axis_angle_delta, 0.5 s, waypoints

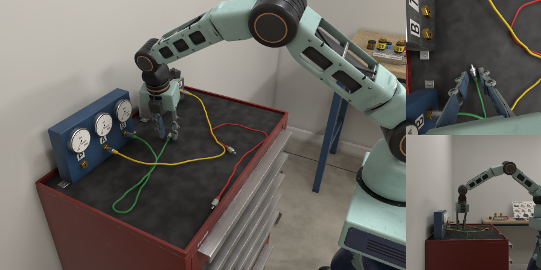R 644 -15 30, 5 -25 -97, -97 -24 1, 28. Base. Camera 100 759 646, 40 -73 -55, -88 -48 0

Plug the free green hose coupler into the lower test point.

position: 0.0 -0.1 -0.7; rotation: 0.16 -0.91 0.39 0.1; gripper: 0.0
base: 0.0 0.0 0.0
